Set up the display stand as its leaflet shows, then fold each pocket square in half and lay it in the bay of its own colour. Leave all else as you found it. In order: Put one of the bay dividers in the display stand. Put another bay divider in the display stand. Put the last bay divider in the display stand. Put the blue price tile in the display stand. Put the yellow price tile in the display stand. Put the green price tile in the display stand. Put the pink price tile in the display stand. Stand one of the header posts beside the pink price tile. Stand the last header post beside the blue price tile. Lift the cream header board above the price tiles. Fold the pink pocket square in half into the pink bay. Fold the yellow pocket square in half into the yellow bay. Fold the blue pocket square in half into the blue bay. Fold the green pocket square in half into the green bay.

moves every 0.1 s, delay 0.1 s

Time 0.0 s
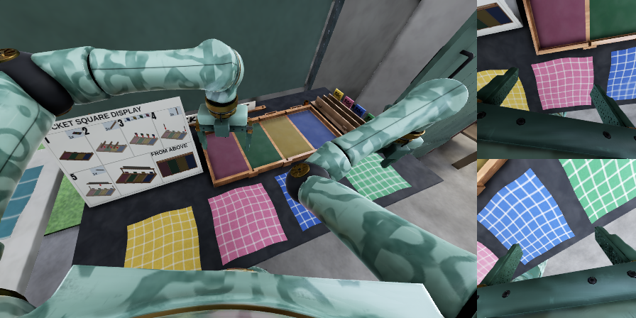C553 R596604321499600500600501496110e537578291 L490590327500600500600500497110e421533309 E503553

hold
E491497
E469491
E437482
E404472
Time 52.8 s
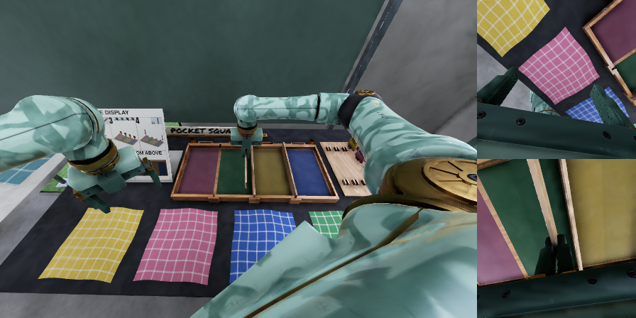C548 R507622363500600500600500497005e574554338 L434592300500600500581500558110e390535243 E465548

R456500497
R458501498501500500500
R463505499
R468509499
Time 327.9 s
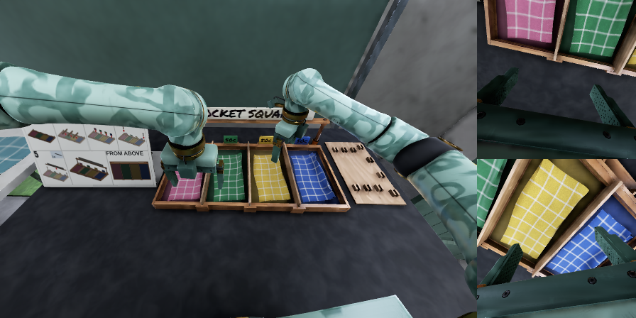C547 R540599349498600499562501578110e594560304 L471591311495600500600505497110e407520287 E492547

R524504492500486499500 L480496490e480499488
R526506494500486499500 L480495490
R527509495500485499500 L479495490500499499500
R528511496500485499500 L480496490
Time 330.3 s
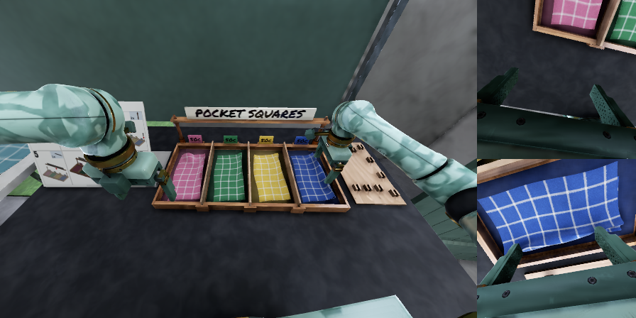C547 R576614344500600500503500600110e614571284 L446586299500600500600500497110e382520267 E492547

R502505499
R503504499
R503504499
R502504499
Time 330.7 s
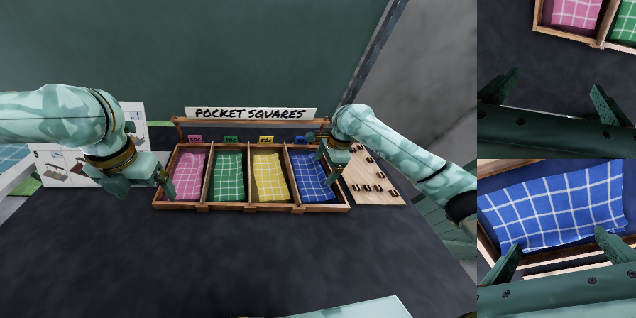C547 R577616343500600500503500600110e614572283 L446586299500600500600500497110e382520267 E492547

R503504499
R503504499
R503504499
R504504500
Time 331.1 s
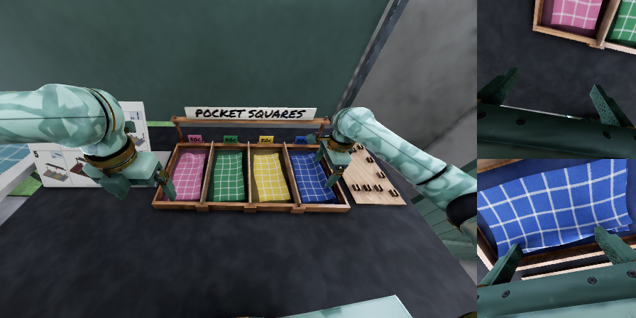C547 R578619343500600500503500600110e615573282 L446586299500600500600500497110e382520267 E492547

R504504500
R504504499
R504504499
R504503500
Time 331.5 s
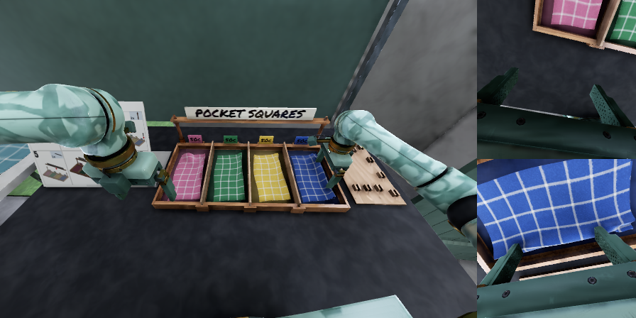C547 R580621343500600500503500600110e615573281 L446586299500600500600500497110e382520267 E492547

R503503500
R503504499
R503504499
R503504499
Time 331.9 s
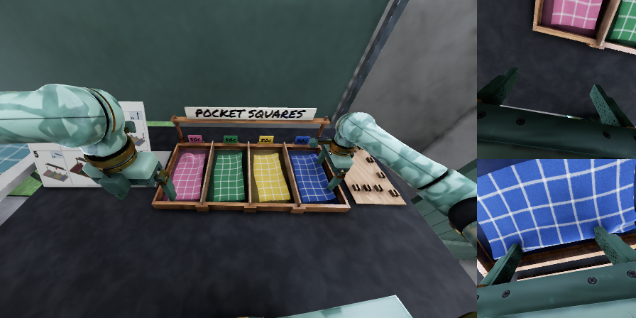C547 R581623343500600500503500600110e615574280 L446586299500600500600500497110e382520267 E492547

R502504500
R502503500
R501502500e498504499
hold
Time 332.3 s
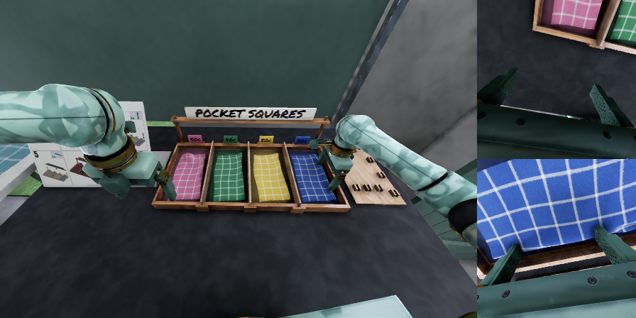C547 R582624343500600500503500600110e615575279 L446586299500600500600500497110e382520267 E492547

hold
hold
R500496499
R500491499
R500486500
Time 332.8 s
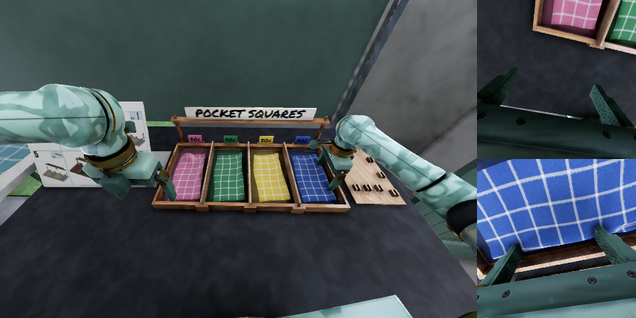C547 R582624343500600500503500600110e615575279 L446586299500600500600500497110e382520267 E492547

R499483500
R498482500
R497482499
R495482499
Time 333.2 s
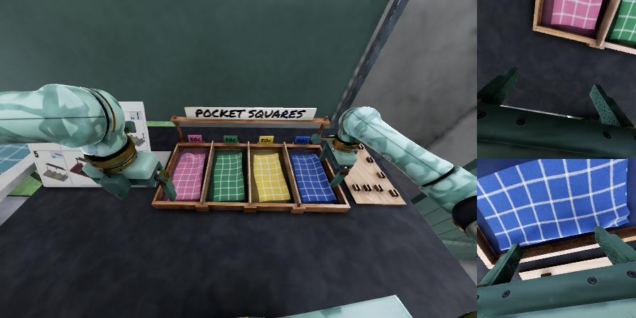C547 R582617343500600500503500600110e616572281 L446586299500600500600500497110e382520267 E492547

R495483500
R496486500
R497490500
hold
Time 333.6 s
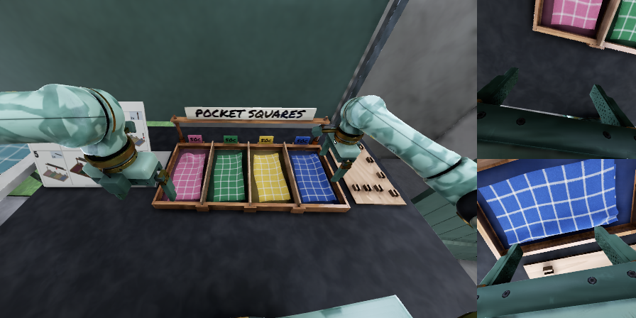C547 R580610343500600500503500600110e617568283 L446586299500600500600500497110e382520267 E492547

hold
R500499499
hold
R500498499
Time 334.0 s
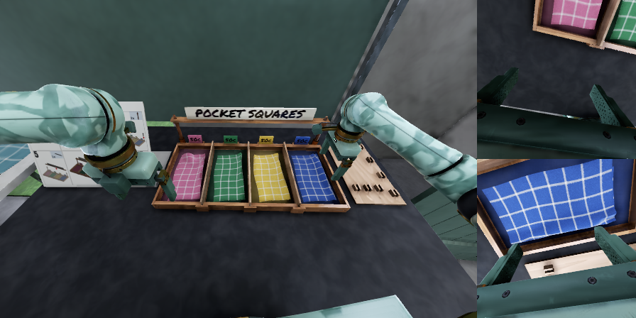C547 R579609343500600500503500600110e616568283 L446586299500600500600500497110e382520267 E492547

R500494498500501500500
R500487495500503500500
R501477490500505500500
R501469485500506500500
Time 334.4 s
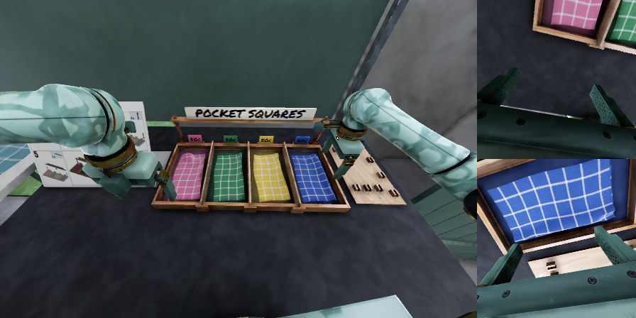C547 R579605342500600500506500600110e618566283 L446586299500600500600500497110e382520267 E492547

R501468480500507500500
R502471475500509500500
R502475471500511500500
R501478468499513500500
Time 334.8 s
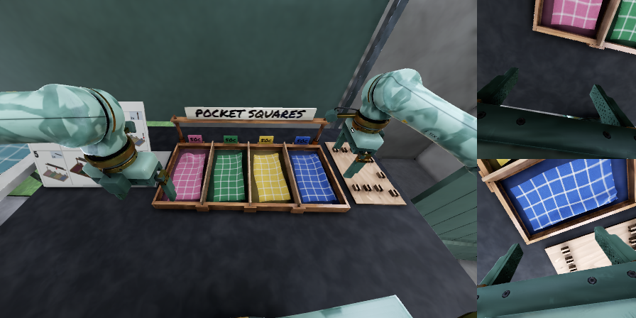C547 R580592332500600501519499598110e624556279 L446586299500600500600500497110e382520267 E492547

R501483464499515501500
R502486461500515501500
R502488460500515500500
R501489462499514500500
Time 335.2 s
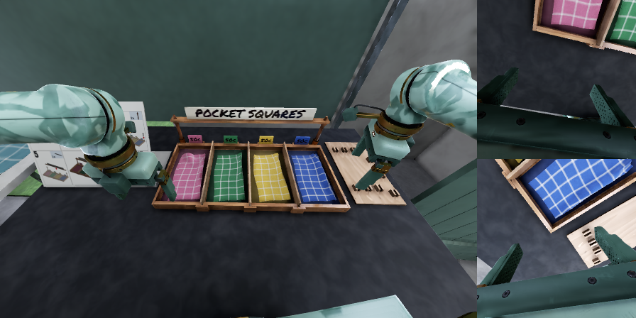C547 R581585317500600501539499592110e631547270 L446586299500600500600500497110e382520267 E492547

R501492471499510501500
R501495481499506501500
R501497491499503500500
R500499497
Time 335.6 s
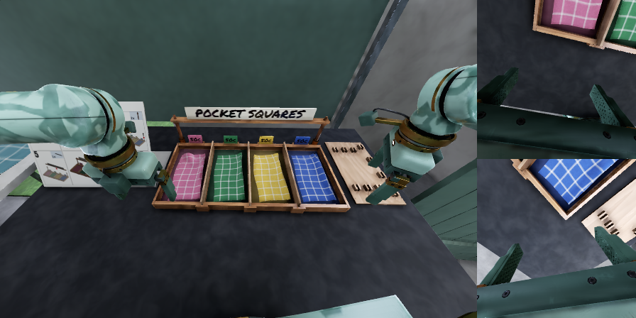C547 R581582306500600500551500586110e635541261 L446586299500600500600500497110e382520267 E492547

hold
hold
hold
hold
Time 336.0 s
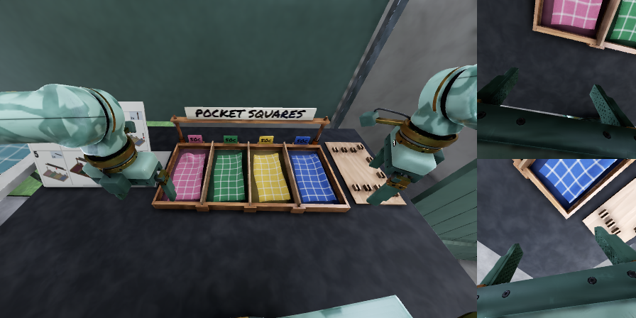C547 R581581306500600500552500586110e635541260 L446586299500600500600500497110e382520267 E492547

hold
hold
hold
hold
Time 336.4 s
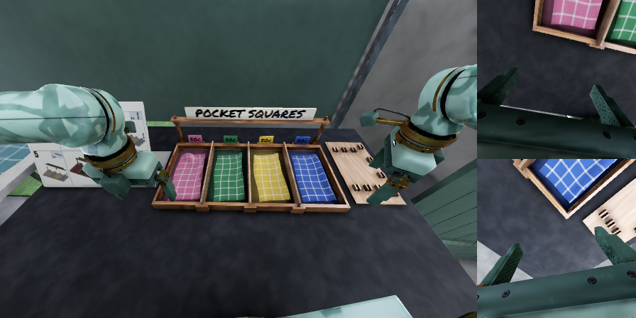C547 R581582306500600500552500586110e635541260 L446586299500600500600500497110e382520267 E492547

hold
hold
hold
hold
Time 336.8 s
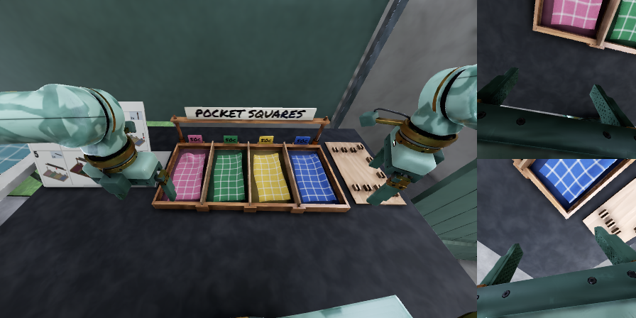C547 R581582306500600500552500586110e635541260 L446586299500600500600500497110e382520267 E492547

done
